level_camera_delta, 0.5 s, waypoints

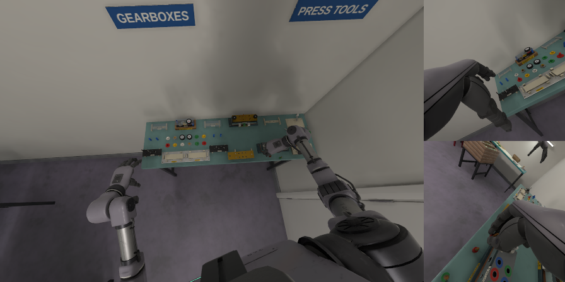R 353 868 250, -2 100 -1, -96 -2 -28, 4, tips 15 36 124, 21 54 124, 5 55 125, -12 42 56, -27 38 52. L -354 701 107, 1 97 23, 10 23 -97, 96, tips 15 12 123, 26 -105 124, 5 -106 125, -16 -106 122, -40 -102 103. Base. Camera 933, 0 93 36, 100 0 0

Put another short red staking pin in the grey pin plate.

R519482521500546501496t500510497i500498499m500493496r500501499l500501499 L500500500500500500500 B500500500
